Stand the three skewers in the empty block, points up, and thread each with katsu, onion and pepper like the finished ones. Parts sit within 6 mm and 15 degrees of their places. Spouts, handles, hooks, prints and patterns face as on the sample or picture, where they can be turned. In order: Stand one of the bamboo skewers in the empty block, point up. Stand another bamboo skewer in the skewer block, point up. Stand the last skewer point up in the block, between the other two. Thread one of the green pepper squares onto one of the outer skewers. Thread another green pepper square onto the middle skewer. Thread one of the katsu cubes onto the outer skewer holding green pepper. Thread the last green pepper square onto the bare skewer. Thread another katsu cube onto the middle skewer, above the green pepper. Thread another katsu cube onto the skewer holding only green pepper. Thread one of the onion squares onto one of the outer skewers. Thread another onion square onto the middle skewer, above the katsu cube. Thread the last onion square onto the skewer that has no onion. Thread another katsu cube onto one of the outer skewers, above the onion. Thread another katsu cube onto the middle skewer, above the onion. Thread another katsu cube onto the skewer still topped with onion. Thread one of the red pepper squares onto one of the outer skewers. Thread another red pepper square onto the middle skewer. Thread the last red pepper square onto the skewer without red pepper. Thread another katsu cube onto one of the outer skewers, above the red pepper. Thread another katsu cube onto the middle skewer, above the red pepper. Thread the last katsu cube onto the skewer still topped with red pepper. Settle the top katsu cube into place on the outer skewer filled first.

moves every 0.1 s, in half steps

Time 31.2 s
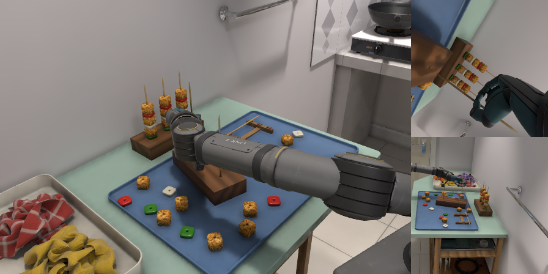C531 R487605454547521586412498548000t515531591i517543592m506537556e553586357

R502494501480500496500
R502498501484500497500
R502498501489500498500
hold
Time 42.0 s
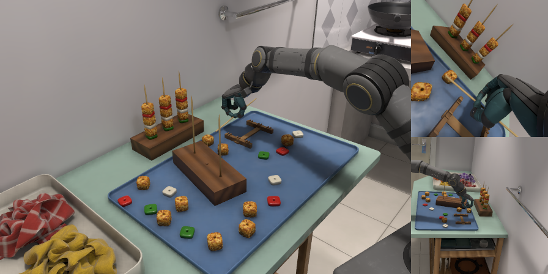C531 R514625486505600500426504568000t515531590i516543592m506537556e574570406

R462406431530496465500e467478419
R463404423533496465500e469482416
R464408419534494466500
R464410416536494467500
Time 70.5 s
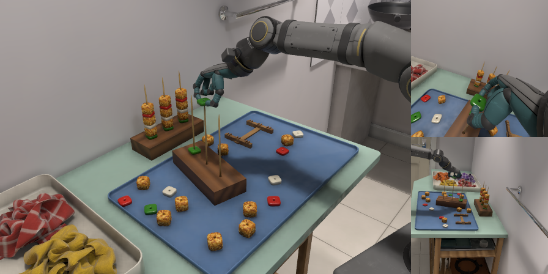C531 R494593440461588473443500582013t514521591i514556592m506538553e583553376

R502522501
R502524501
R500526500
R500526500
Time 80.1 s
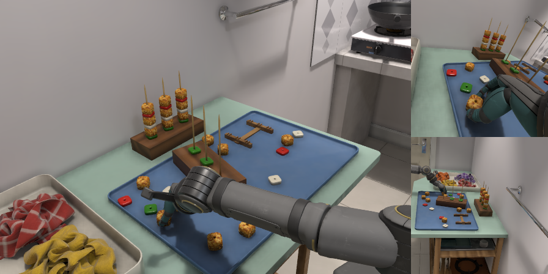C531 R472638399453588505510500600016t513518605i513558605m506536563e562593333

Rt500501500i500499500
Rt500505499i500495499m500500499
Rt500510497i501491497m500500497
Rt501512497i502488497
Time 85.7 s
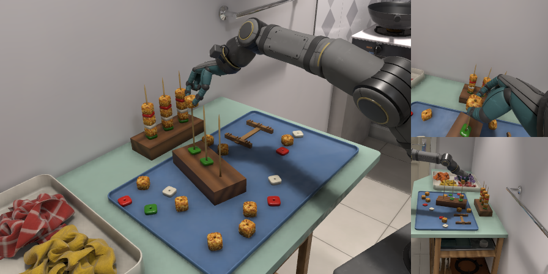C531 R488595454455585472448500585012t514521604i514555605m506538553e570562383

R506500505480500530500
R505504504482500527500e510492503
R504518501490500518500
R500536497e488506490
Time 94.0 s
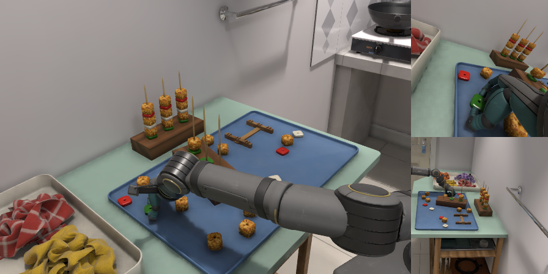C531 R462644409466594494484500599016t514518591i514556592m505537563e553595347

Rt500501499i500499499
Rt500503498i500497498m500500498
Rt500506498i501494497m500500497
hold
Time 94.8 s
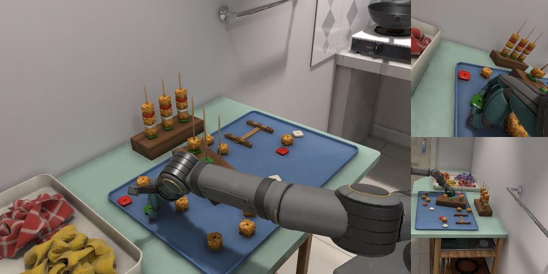C531 R462644409466594494484500599014t514520591i514556592m505537558e553595347

R506464505500498500500
R513438509500496500500m500500498
R521420513500494500500
R530402518502492501500
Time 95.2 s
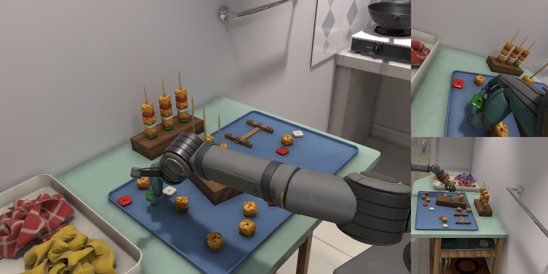C531 R464632410466594494482500598014t514520591i514556592m505537555e555590347

R537392521502492501500m500500498
R546388523500490500500
R549390526500488500500
R552394529500486500500m500501499
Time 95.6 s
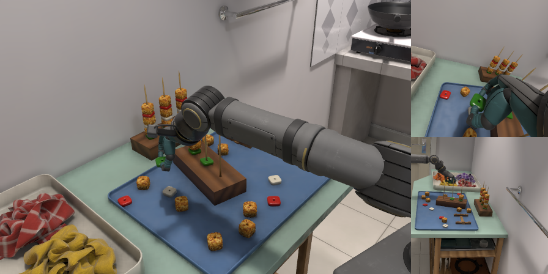C531 R472612414466594492475499597014t514520591i514556592m505537554e561578348

R555398531500486500500
R564402536500484500500
R571410540500482500500
R580426545500480500500
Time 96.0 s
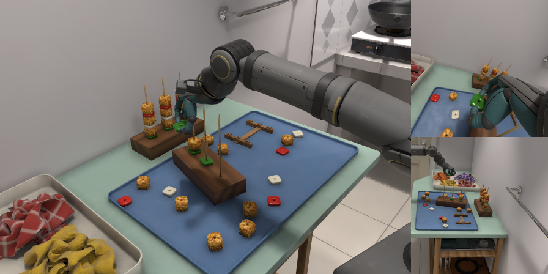C531 R484595420467594488465499594014t514520591i514556592m505538553e569566352

R586444550500478500500
R589464550500478497500
R586480547500478497500
R570492539500482497500
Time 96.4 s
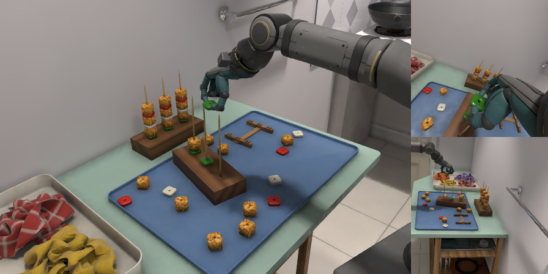C531 R500588428469594484452499588014t514520591i514556592m505538553e581556357

R551498530498486499500
R527498518
R513498509
hold
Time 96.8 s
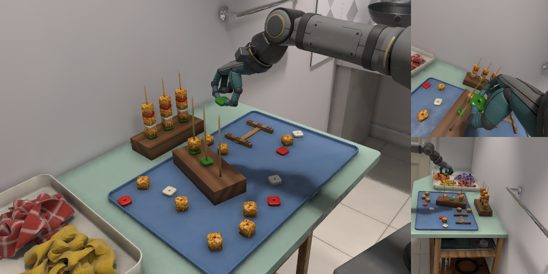C531 R505588431471594482448500585014t514520591i514556592m505538553e586553360

R502500501
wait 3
R497500495t500509496i502489494
R492504491t500511495i503487493
R489508485t500513495i503486493
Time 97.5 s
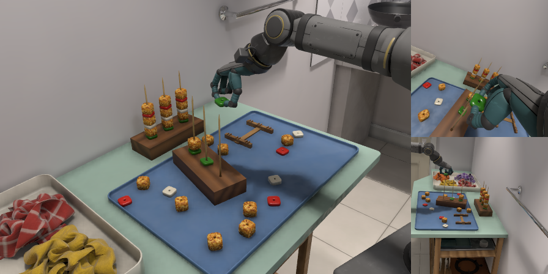C531 R504589430471594482448500586014t514521591i515555591m505538553e586553360

R490510487
R493510489
R497512495
R498514499
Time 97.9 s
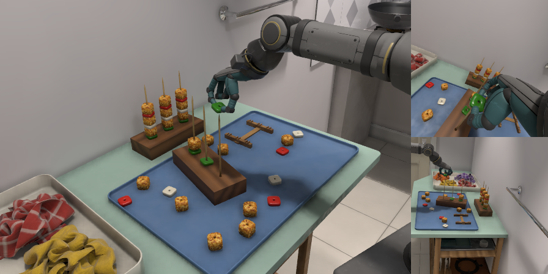C531 R503591428471594482448500586013t513521592i516554591m505538553e586554358

R499514502
R499516502
R502520501
R502530501
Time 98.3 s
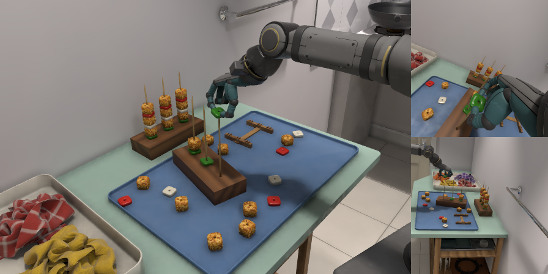C531 R502594428471594482448500586013t513521592i516554591m505538553e586554358

R500542500
R500562497t503513493i501488495
R500580494
R500598494
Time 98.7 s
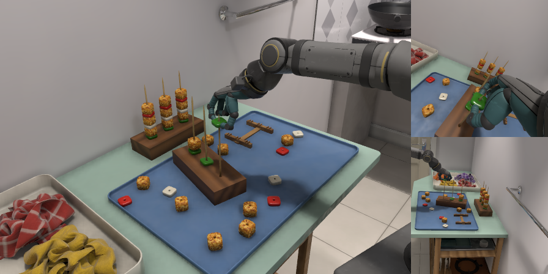C531 R503602427470594482448500586011t515522590i516554591m505538553e586554358

R498600496t500511496
R500594500t500505500i500496500
R500594500t499501502i499499502m500500498
R500590500t500500501m500500499
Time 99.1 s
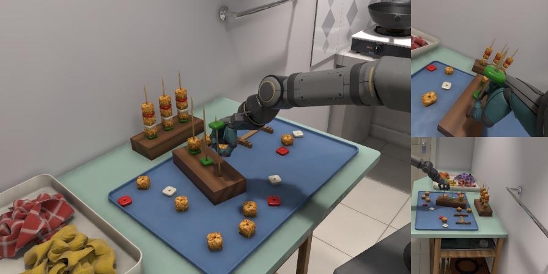C531 R502620427471594482448500586000t515531588i516545588m505538553e584554360

R502582501t500500501i500499501
R502564501t500499501i500499501m500500501
R500546503m500499503
R500524503m500499504
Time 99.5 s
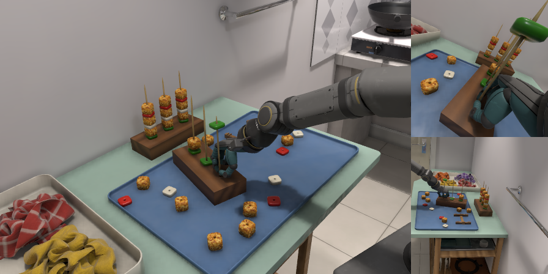C531 R502633426471594482448500586000t515530589i516545590m505538553e581555364

Rm500499504
Ri500500501m500500503
R502500501t499499501i500501501m500500503
Rm500500504
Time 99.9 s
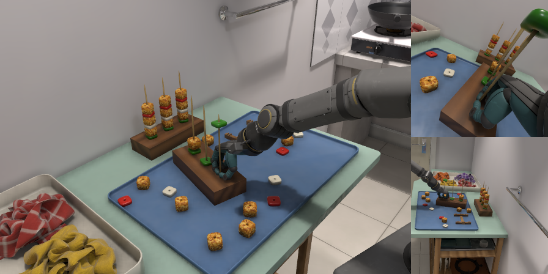C531 R502634427471594482448500586000t516530589i516544591m505537558e581555365

R503498503m500500502
R513492509t499498501i499503501m500500502
R525482516t499496501i499507501m500500502
R536470523t499495501i498509501
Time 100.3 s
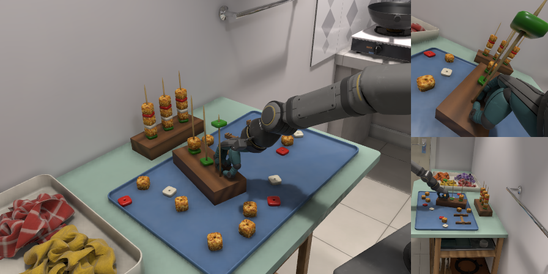C531 R504633428471594482448500586002t515528590i515547592m505537560e583554365

R536460523i499507500m500500502
R525450516t500498500
R513440509
R505432504i500501500
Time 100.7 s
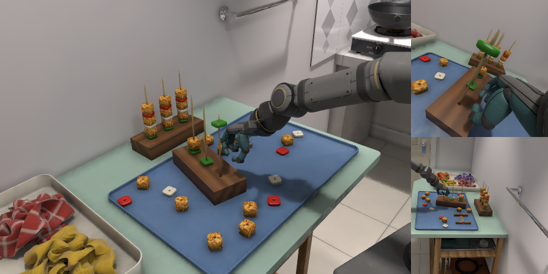C531 R509623431471594482448500586009t515524590i515554592m505536562e588552365

R502428501e511500472
R502428501e505502473
R502428501
R502428501
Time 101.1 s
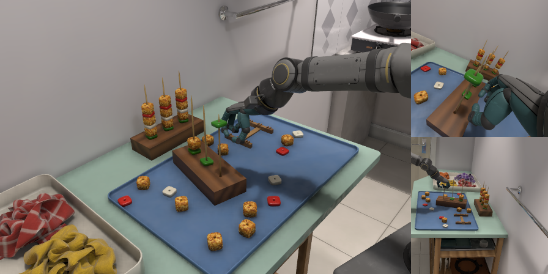C531 R509610431471594482448500586009t515524590i515555592m505536562e590552360

R502430501
R502432501
R498438499
R488454492
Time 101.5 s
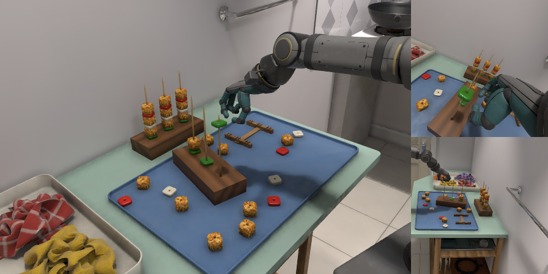C531 R509598430471594482448500586009t515524590i515555592m505536562e590552358

R476472485
R467488480
R467498480
R476502488
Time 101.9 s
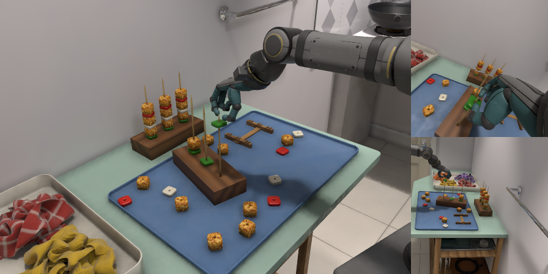C531 R503596427471594482448500586009t515524590i515555592m505536562e587553357

hold
hold
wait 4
R502498504
hold
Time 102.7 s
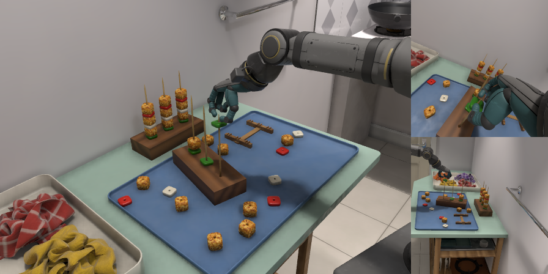C531 R503596426471594482448500586009t515524590i515555592m505536562e587554357

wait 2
Rt500503500i500497500
Rt500505500i500495500
hold
Ri501496500
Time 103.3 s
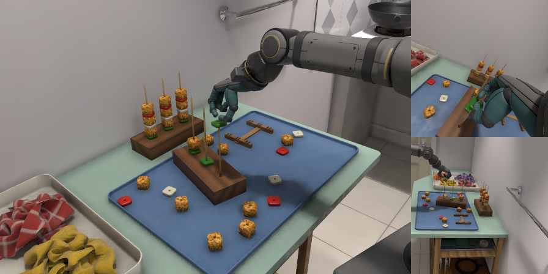C531 R503596427471594482448500586004t515527590i515552592m505536562e587554357

Ri500498500
hold
Rt500498499i500498499
Rt500501499i501496498m500500499
R502502501t500499500i500499500m500500501
R502510501t500503499i500497499m500500499
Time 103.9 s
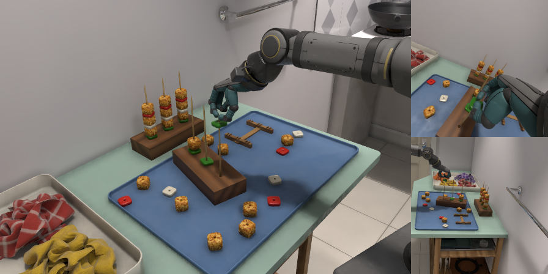C531 R503596427471594482448500586000t515529590i516547591m505536562e587554357

R502524501t500501501i500502501m500500501
R502542501
R502556501
R500568500
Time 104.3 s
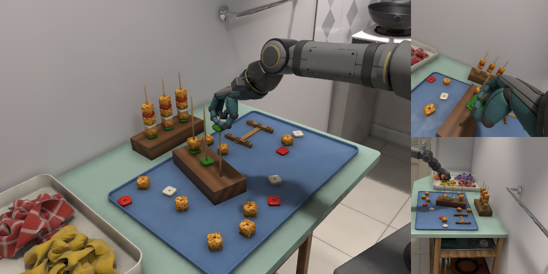C531 R503601427470594482448500586000t515531590i516548591m505536563e587553358

R499574502i499501501
R499576502i499502501
R502576501t499498501
R502578501i499502502
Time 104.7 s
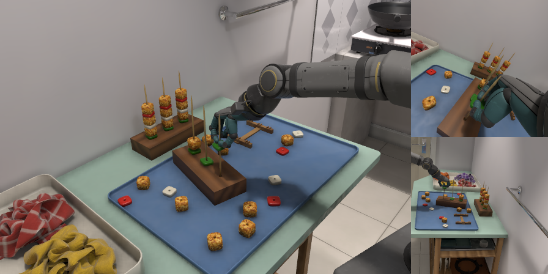C531 R503614426470594482448500586000t515531590i516548591m505536563e585553359

R502576501500500500500t499498502
R502574501
R502570501t498498502i499502502
R502558501
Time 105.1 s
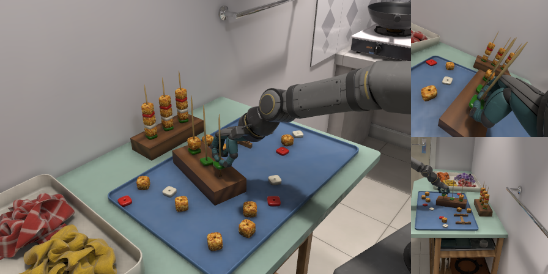C531 R503626426470594482448500586000t515530590i515549592m505536563e583554362

R502544501i499502501
R500526500
hold
R502508501
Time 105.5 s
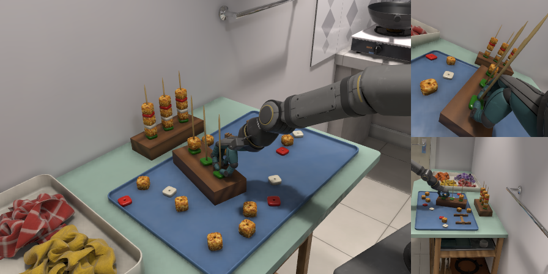C531 R503632426470594483448500586000t514530590i515549592m505536563e582554364

hold
hold
hold
hold
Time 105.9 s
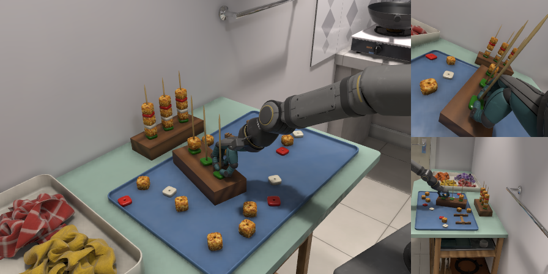C531 R503632427470594483448500586000t515530590i515549592m505536563e582554364

hold
hold
R500498500t499496502i499503501
R502490501t498490501i498509500
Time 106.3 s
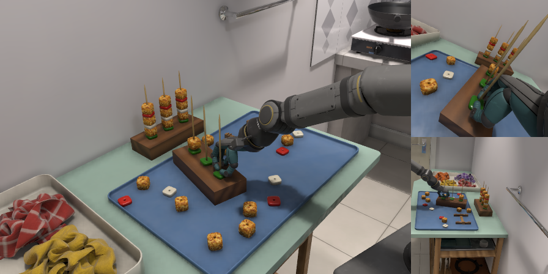C531 R503632427470594482448500586001t515530591i515550592m505536563e582554364

R503480503t498483501i497517499
R508472507t498482500i498516499
R515460513t500489500i499509499
R521452518499500502500t500496499
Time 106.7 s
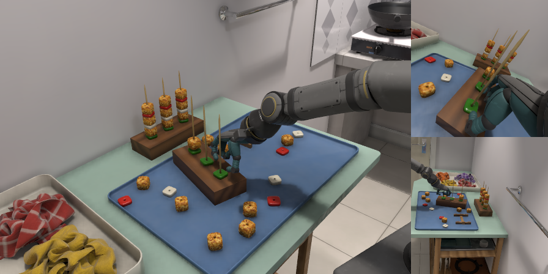C531 R504627427471594482448500586027t512512592i513567592m505536563e584553363

R526456522497500503500
R526470522497502503500t500501499
R518484516
hold
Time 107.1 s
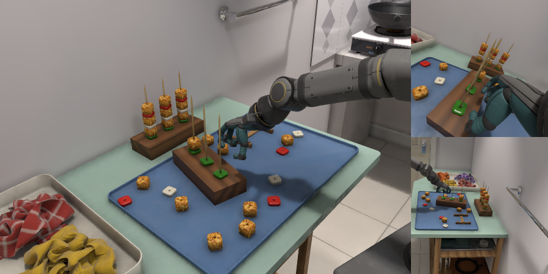C531 R508621431469593482449500586027t513512591i513567591m505536563e589551365

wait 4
Rt500500501i500501502
Rt501496506i499505508
Rt502489512i499513512
Rt500482511i500517510
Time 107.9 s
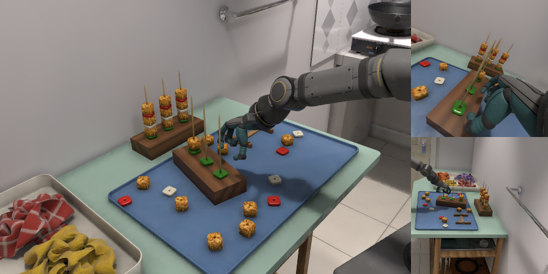C531 R508621431469593482449500586035t514508597i512574600m505536563e589551364

Rt499483507i501513505
Rt500488502
Rt500495500i501504500
Rt499498499
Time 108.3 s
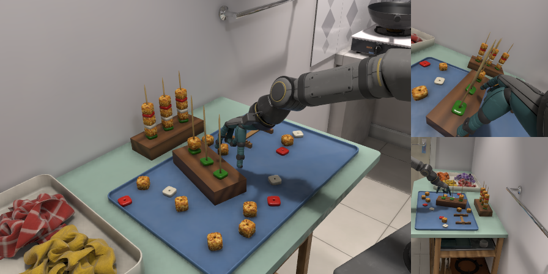C531 R508621431469593482449500586059t514490604i513588604m505536563e589551364

hold
hold
R514494512497500503500t500509501i500495501
R528488526495502506500t500515501i499489501
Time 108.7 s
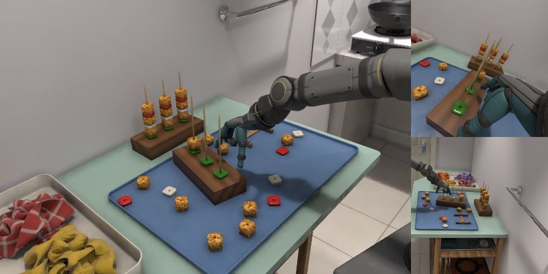C531 R508620431469593481449500586057t513492603i513586605m505536563e589551365

R550484546492504509500t500516501i499488500
R567486563491506511500t500508500i500492499
R581490575490506512500t500506500i500494499e561486558
R589492581491506513500t500508500i500497500m500500499e564492557
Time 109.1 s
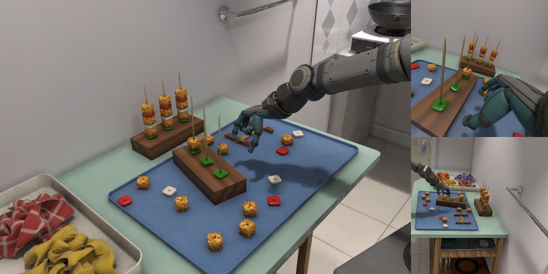C531 R519618441462590478452501587036t513506604i513573605m505536563e599548373

R591498581491508513500t500503500m500500499e579498568
R590506580492508512500t500503500i500496500
R591512578494508510500t500498500i500499500m500500501
R591516578495508512500m500500501
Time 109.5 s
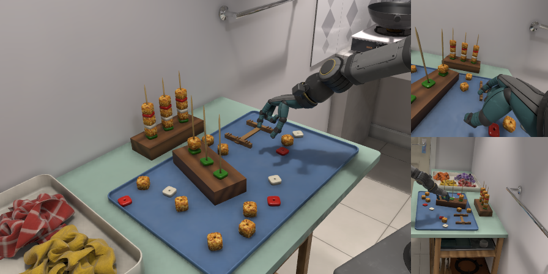C531 R536618455453585475455502589030t513510604i513569605m505536562e613549386

R593520579497512513500
R593528579495514515500
R584538574496516517500
R571546568493518520500
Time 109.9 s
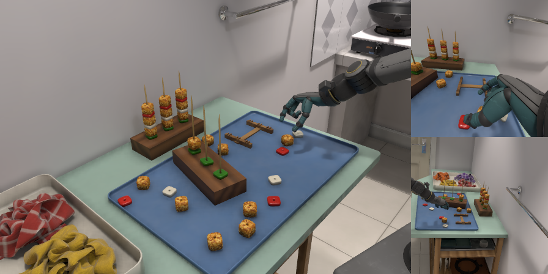C531 R552623469444579477463500593032t513509604i513570605m505536563e627554396

R549550553492516522500
R528544538492514519500
R513530519495510512500
R503514508
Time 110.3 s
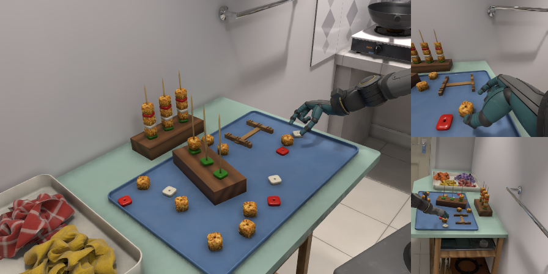C531 R559630476433571479470500596032t513509604i513570605m505536563e639563404

hold
hold
hold
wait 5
R498498499
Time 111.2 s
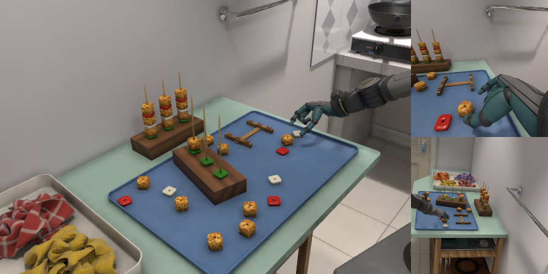C531 R559631477432571480472500596032t513509604i513570605m505536563e639563404

hold
hold
hold
R485512495t500502500i500498500
R472524492502500501500t500505500i500495500
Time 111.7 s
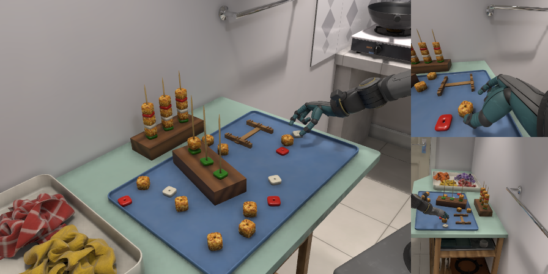C531 R559631476432571480472500596032t513509604i513570605m505536563e639563405

R465534489t500505500i500495500
R471534491t500505500i500495500
R481528494t500504500i500495500
R491518498t500504500i500495500
